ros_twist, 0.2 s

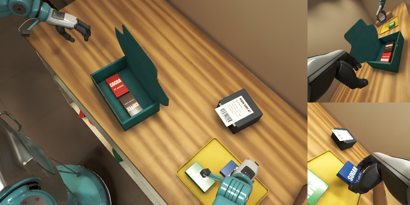R 534 -498 893, 0 0 -100, 100 -5 0, 49, tips 15 13 124, 21 77 125, 4 77 125. L 502 229 953, 17 -19 -97, -66 71 -26, 40, tips 15 -19 125, 21 -74 125, 4 -75 125. Base. Camera 217 -461 1858, 29 31 -90, 71 -71 -2

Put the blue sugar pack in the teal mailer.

right_twist: {linear: {x: 0.001, y: 0.001, z: 0.020}, angular: {x: 0.00, y: 0.00, z: 0.00}}
right_gripper: {position: 0.034}
right_thumb: {thumb_x: 0.000, thumb_y: 0.000, thumb_z: 0.000}
right_index: {index_x: 0.000, index_y: 0.000, index_z: 0.000}
right_middle: {middle_x: 0.000, middle_y: 0.000, middle_z: 0.000}
left_twist: {linear: {x: 0.000, y: 0.000, z: 0.000}, angular: {x: 0.00, y: 0.00, z: 0.00}}
left_gripper: {position: 0.041}
left_thumb: {thumb_x: 0.000, thumb_y: 0.000, thumb_z: 0.000}
left_index: {index_x: 0.000, index_y: 0.000, index_z: 0.000}
left_middle: {middle_x: 0.000, middle_y: 0.000, middle_z: 0.000}
cmd_vel: {linear: {x: 0.000, y: 0.000}, angular: {z: 0.00}}
